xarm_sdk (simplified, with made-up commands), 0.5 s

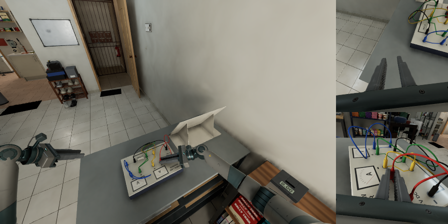R 581 -15 70, 9 94 -33, 100 -9 1, 11. L 578 425 207, 51 -43 -75, -65 -76 0, 28. Base. Camera 140 -8 766, 81 -8 -58, -10 -99 0
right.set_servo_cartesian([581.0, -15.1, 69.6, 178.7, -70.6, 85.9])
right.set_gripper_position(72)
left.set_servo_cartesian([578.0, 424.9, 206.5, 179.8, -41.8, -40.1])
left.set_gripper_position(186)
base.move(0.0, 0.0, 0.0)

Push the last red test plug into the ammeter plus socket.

right.set_servo_cartesian([580.0, -14.7, 64.8, 179.5, -70.7, 85.1])
right.set_gripper_position(0)
left.set_servo_cartesian([578.8, 424.8, 206.2, 179.8, -41.8, -40.1])
left.set_gripper_position(190)
base.move(-0.1, 0.2, 0.0)
